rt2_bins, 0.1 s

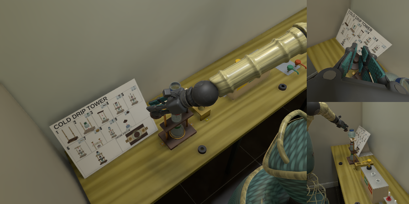R 543 231 1133, 50 65 -58, 79 -61 -1, 16. Camera -29 366 1885, 62 -14 -77, -35 -93 -10

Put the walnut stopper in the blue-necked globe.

0 134 117 142 128 127 121 235
